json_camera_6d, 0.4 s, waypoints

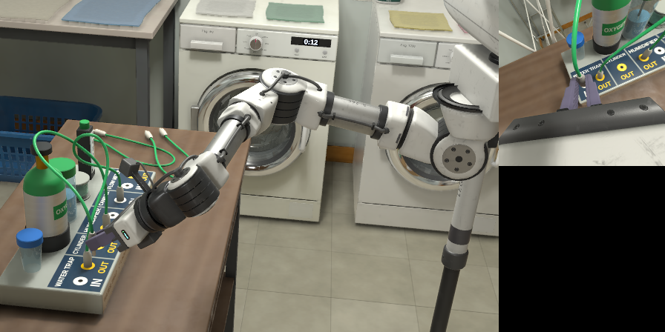R -261 127 1367, -77 39 50, 33 -43 84, 14. Base. Camera 1735, 5 -89 -46
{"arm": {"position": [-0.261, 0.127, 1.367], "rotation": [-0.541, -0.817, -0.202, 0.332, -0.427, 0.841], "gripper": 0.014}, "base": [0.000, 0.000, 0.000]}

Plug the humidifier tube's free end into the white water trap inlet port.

{"arm": {"position": [-0.291, 0.159, 1.387], "rotation": [-0.516, -0.838, -0.180, 0.392, -0.417, 0.820], "gripper": 0.000}, "base": [0.000, 0.000, 0.000]}
